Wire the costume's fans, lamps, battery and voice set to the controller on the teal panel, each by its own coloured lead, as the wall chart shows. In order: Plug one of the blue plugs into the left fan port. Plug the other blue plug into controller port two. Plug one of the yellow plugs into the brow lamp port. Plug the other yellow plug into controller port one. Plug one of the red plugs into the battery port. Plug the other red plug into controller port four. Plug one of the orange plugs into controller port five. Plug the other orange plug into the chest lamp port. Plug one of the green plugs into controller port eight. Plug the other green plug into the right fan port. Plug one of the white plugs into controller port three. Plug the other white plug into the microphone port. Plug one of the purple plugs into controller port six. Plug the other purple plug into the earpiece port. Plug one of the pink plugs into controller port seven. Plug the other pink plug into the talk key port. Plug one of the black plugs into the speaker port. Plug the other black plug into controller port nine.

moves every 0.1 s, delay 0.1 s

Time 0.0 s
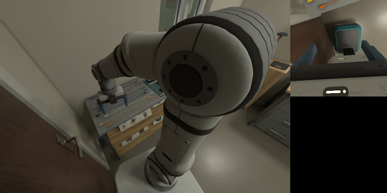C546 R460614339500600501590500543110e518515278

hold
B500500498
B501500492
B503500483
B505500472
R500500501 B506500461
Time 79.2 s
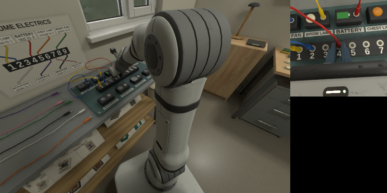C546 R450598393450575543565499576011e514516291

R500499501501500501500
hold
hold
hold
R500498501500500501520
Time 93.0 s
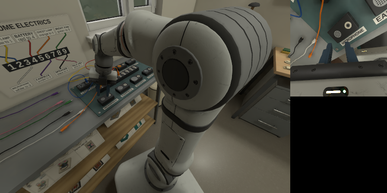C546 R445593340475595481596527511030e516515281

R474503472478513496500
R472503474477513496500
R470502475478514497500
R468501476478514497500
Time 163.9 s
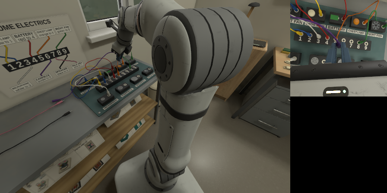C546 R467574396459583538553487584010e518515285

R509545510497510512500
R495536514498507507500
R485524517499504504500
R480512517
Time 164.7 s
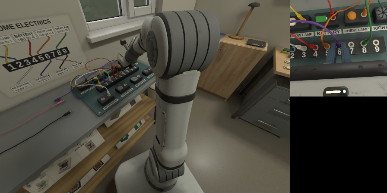C546 R462593407452577542565499576010e514517298

R500506500
R500505500
R500504499
hold
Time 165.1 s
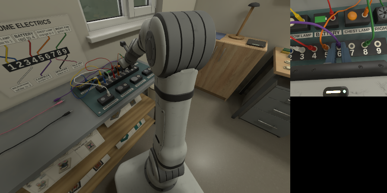C546 R462595407451576542565499576010e514517299

R501503500
hold
hold
hold
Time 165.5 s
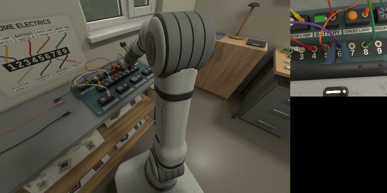C546 R462595407451577542565499576010e514517299

hold
hold
R501502499
R501505500500500500500
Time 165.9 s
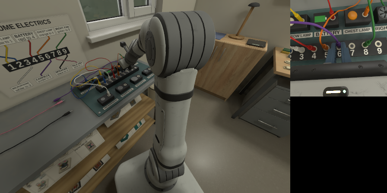C546 R462595407451577542565499576010e514517299

R501507500
R500511500
R500511500499500498500
R500511500498500497500
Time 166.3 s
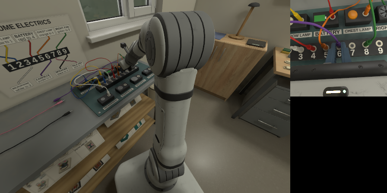C546 R462597407451576543565499576010e514517300

R500510500497500497500
R500503500499500499500
R500500500500500500500
R500499500
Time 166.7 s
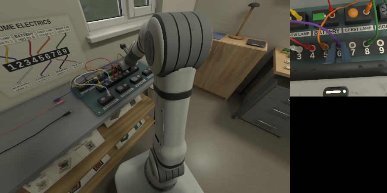C546 R462598407452577542565499576010e513518300

R500499500500500500500
hold
hold
R500499500500500500520
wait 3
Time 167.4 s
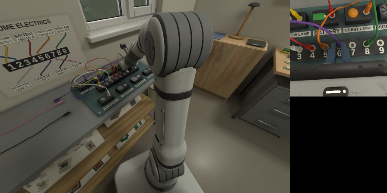C546 R462598407452577542565499576016e514517300

hold
hold
R501498499
R503494497
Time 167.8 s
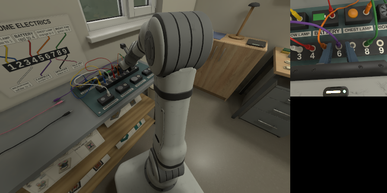C546 R462598407452577542565499576030e514517299

R506486494
R508475492499501500500
R505463490496504500500
R498455489491507500500
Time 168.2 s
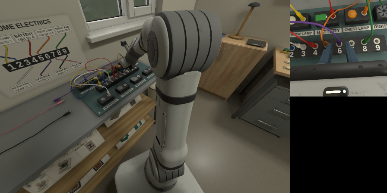C546 R464590404452577542566500575030e515516293

R488455487486511500500
R478461485483514501500
R470470482481516501500
R465479479480516501500
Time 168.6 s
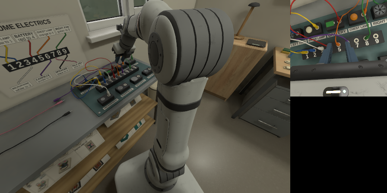C546 R458572398458585533578515561030e514516293

R461488478479516500500
R459494476479517500500
R457498476479517501500
R458499476480517501500
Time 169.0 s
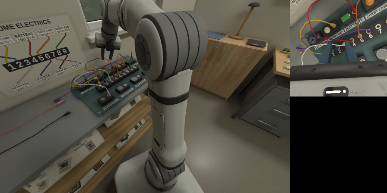C546 R442567389464592516590529533030e507518299

R458499477480517501500
R458499476479516501500
R458499476479516502500
R458499477480517501500
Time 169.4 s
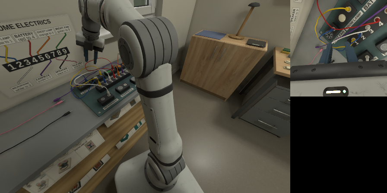C546 R424567379465594497594535501030e498522306

R458499477480517501500
R458500477480517501500
R459504477479517501500
R461509478479516501500
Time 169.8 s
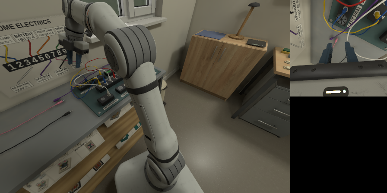C546 R406567369461590480589531468030e488526312

R464517481480516501500
R469525484480517501500
R475534487480517501500
R481541491480517501500
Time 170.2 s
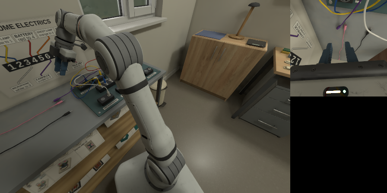C546 R391576361453581464577518439030e483530315

R487544494482515501500
R492546497486512501500
R495540498491509501500
R498527499495505500500
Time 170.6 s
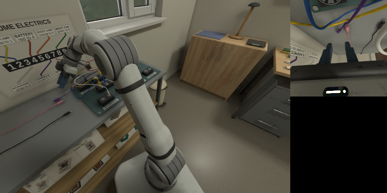C546 R386595358445571456564502423030e481533318

R500514499
R500507500
hold
hold
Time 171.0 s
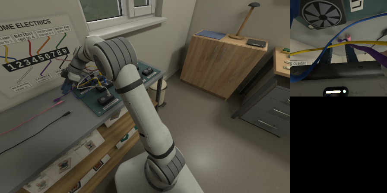C546 R386600358443569456561500421030e480533319

hold
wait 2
R496500496500505500500
R492501493500510500500
R491501491500511500500
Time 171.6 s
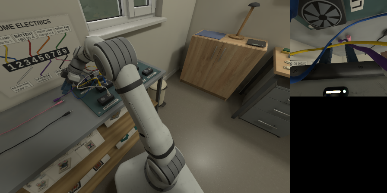C546 R385600357441570459558500418030e481532317

R491502493500510500500
R492502493500510500500
R492503493500510500500
R488507491500509501500
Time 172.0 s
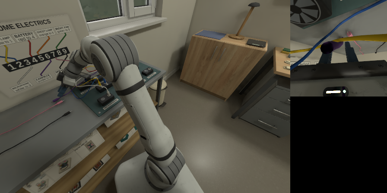C546 R381601354436569468544500410030e482529312

R485513491500508500500
R489513494500505500500
R495510497
R498506501
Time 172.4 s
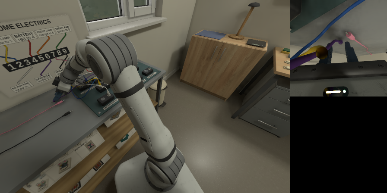C546 R376606351433569474536500407030e480529311

R498502502
R499500504
R499500504
R499501502
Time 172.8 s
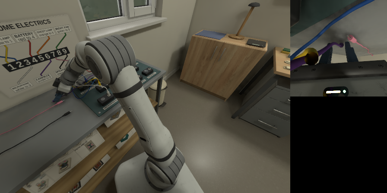C546 R375607352433569474536500407030e479530312

R500502499
R501503499
R501504500
hold
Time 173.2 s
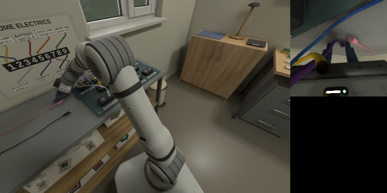C546 R375608352433569474536500407030e479530312

hold
hold
hold
R499500500500498500500
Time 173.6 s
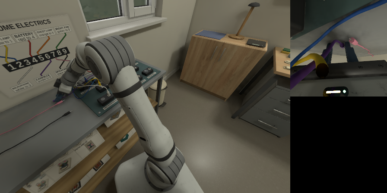C546 R375608352432569474536500407030e479530312

R498499500500495499500
R497498500500494499500
R497499500500494500500
R499501500
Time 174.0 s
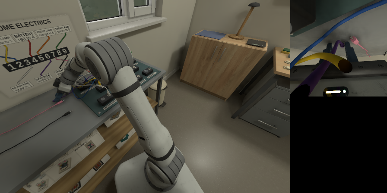C546 R374608352435569469543500410030e477532314

R499502500500498500500
hold
hold
hold
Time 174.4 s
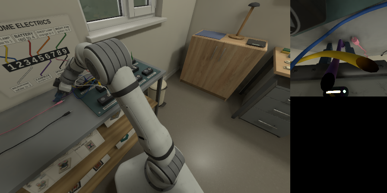C546 R374608352436569468545500411030e477533314

hold
R500501500500500500470
hold
hold
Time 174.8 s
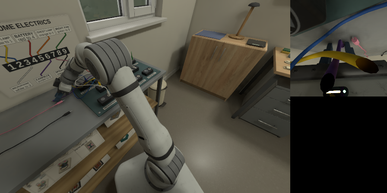C546 R374608352435569468545500410020e477533314

hold
R500501498
hold
R500498499
R500493499501499500500
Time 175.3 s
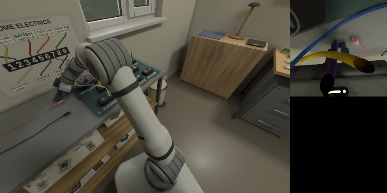C546 R374608352435569468545500411011e477533314

R500482500503497500500
R502469500507493500500
R504460500512488500500
R507456500515484499500
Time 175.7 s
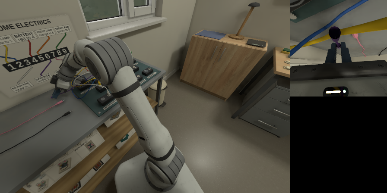C546 R375599352438572468551506414011e479530312

R510457501517483497500
R513458501518482495500
R517460501518482494500
R520464503517482493500
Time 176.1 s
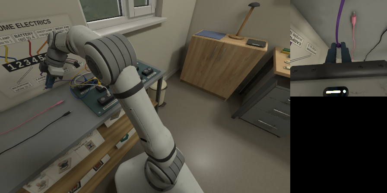C546 R379581352449582474571523434011e481528309

R525468504516482492500
R529472505515481491500
R534477506515481491500
R539483507514480492500
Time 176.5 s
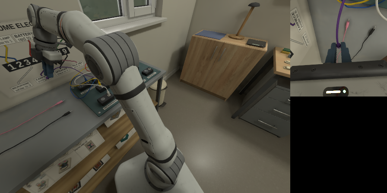C546 R391568354466592483589526462011e483527306

R544489508512479493500
R548494510511478493500
R550498510510477495500
R552500510509476497500
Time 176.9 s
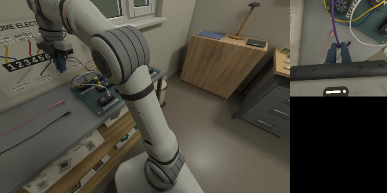C546 R410564358479597491598521495011e492522302

R554501510508476499500
R554500510508476502500
R553500511507476504500
R552500511507476506500
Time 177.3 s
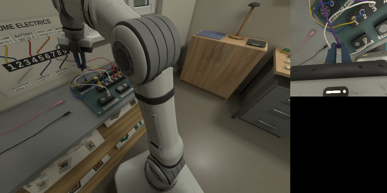C546 R432564362480598496593520532011e506517294

R550501511508477508500
R549500510509478510500
R547501510510479510500
R546502510511480511500
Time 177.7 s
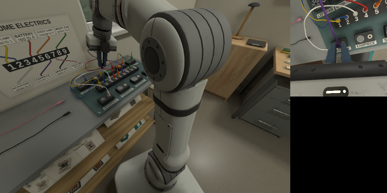C546 R453564367468595499574525563011e516515285

R544506510513481511500
R542512510514481510500
R537520509515481509500
R532528508516482509500
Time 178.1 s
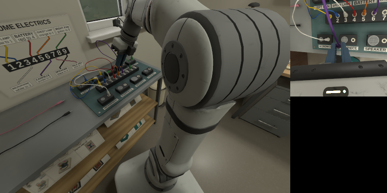C546 R472568371453588505548521585011e520515277

R525536506515483508500
R518542505515484505500
R506541505513487503500
R491535505509491502500
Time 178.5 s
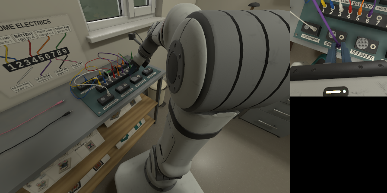C546 R481584374442581510525505597011e520515278

R479525506505495501500
R474513506
R478505504
R485503502
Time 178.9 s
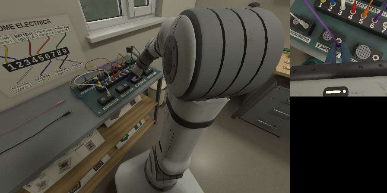C546 R473593376441580512518499598011e519515283

R493505501
R498507500
R500507500
R500504500
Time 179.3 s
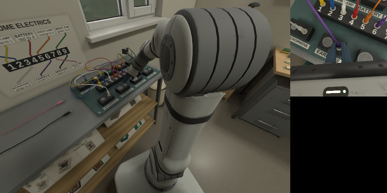C546 R470595376440580512518499598011e519515284

R500503500
R500502500
hold
hold
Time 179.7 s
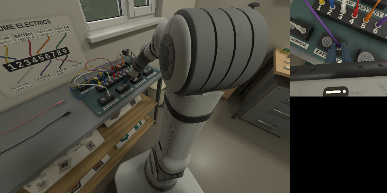C546 R470596377440579512518499598011e519515285

hold
R500504500500500499500
R499507500500500498500
R499510500
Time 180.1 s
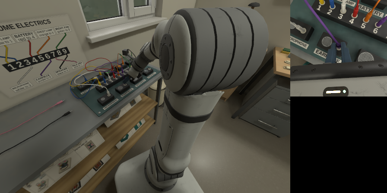C546 R470597377441580512518499598011e519515285

R500510500499500499500
R500510500499500498500
R499510500499500496500
R499506500499500495500
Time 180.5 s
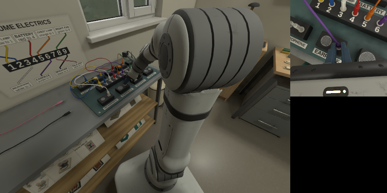C546 R470599377442580512518499598011e518515286

R499506500499500495500
R499503500499500498500
R499499500500500501500
R500499500500500502500
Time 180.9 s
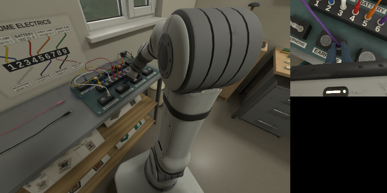C546 R470599377444582511519499598011e518515286

hold
hold
R499499500500500500519
hold
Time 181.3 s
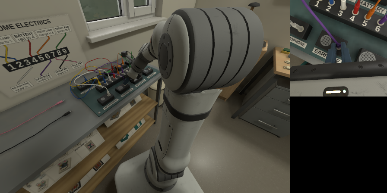C546 R470599376443582511519499598011e518515286

hold
hold
R501499500
R502496500
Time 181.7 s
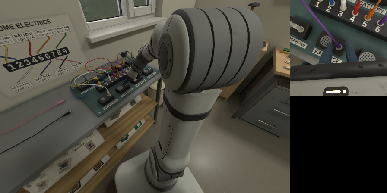C546 R470598376443582511519499598030e518515285

R505490499
R508479498500499499500
R509467497501498498500
R502456495502496494500
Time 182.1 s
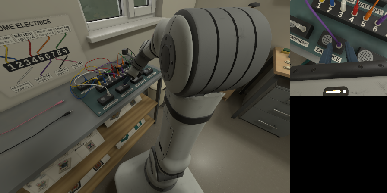C546 R472592376444582511518499598030e519515282

R491451493503495490500
R477455490505492486500
R466464487506490484500
R456476484506490482500
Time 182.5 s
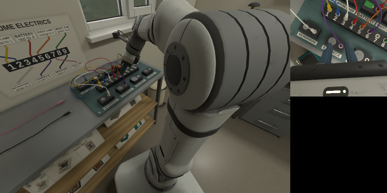C546 R466573372457589512508491599030e520515278

R451486482506490482500
R447493481506489482500
R447497481506489482500
R446500481506489482500
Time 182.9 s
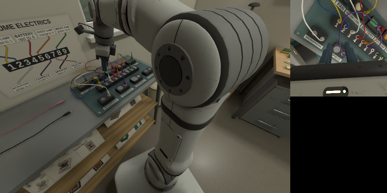C546 R445567365480597516489482598030e513515284

R446500481506489482500
R446499480506489482500
R446499480506490482500
R446500480507490482500
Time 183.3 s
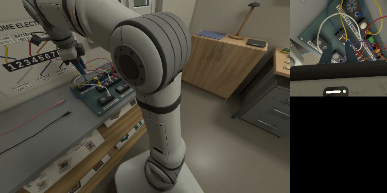C546 R423567357504597524469479593030e494519292

R446502481507489482500
R447506481506489481500
R449511482506489481500
R452521484506489482500
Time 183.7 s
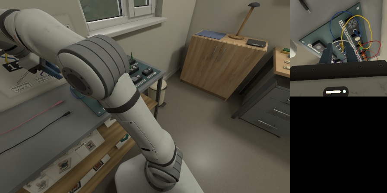C546 R400568348526590535450481584030e467532295

R457530485506489482500
R465540488506490481500
R472546491506490481500
R481548494506490483500
